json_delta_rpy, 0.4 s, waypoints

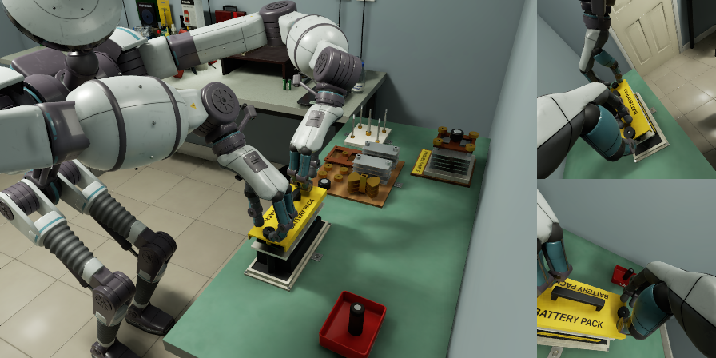R 724 -111 144, 0 -1 -100, 96 -29 0, 32, tips 21 32 154, 34 84 154, 9 85 154. L 730 82 144, 0 1 -100, 2 100 1, 32, tips 21 -32 153, 34 -84 154, 9 -84 154. Base. Camera 1040 -680 674, -40 74 -54, 89 45 -5

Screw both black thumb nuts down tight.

{"right": {"position": {"x": -0.1, "y": -0.8, "z": -0.2}, "rotation": {"roll": 0.8, "pitch": -0.2, "yaw": 33.9}, "grip": 0.26, "thumb": {"thumb_x": -0.7, "thumb_y": 0.7, "thumb_z": -0.9}, "index": {"index_x": 0.0, "index_y": 0.6, "index_z": 0.1}, "middle": {"middle_x": 0.0, "middle_y": 0.5, "middle_z": 0.0}}, "left": {"position": {"x": -1.5, "y": -0.4, "z": 0.7}, "rotation": {"roll": -0.8, "pitch": -0.4, "yaw": 34.2}, "thumb": {"thumb_x": 0.3, "thumb_y": 0.7, "thumb_z": 0.0}, "index": {"index_x": 0.1, "index_y": -0.4, "index_z": 0.0}, "middle": {"middle_x": -0.1, "middle_y": -0.8, "middle_z": 0.2}}, "base": {"forward": 0.0, "left": 0.2, "turn_left": 0.0}}
